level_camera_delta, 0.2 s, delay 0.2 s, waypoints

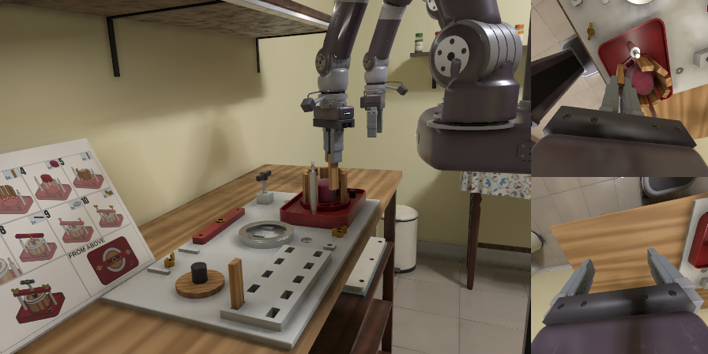R 352 194 1346, 0 100 0, -42 0 -91, 94. L 155 198 974, 0 100 -1, -52 1 85, 11. Base. Camera 1222, -1 24 97, 100 5 0

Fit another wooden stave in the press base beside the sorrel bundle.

R499500499 L514539525502504500489 B500500499
